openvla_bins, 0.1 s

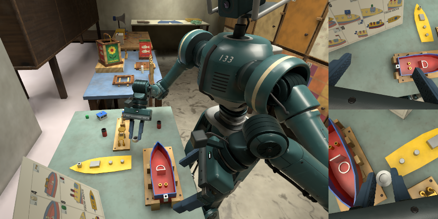R -122 113 763, -12 99 -1, -98 -12 14, 27. L 43 169 423, -63 59 51, 18 -53 83, 110. Base. Camera 1441, 2 -84 -54

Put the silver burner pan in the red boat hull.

143 135 119 128 120 122 0 128 128 128 128 128 128 255 128 128 128
